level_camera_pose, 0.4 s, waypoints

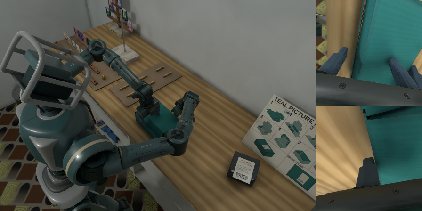R 102 1019 884, -26 92 30, -78 -2 -63, 0. L -38 980 824, 12 99 9, 77 -15 62, 86. Base. Camera 1941, 0 73 68, 100 0 0
R525755471474592530422498437000 L490745456512599509577485562086 B500500500

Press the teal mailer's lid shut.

R532745467476592532422501437030 L489751454498600497578504562085
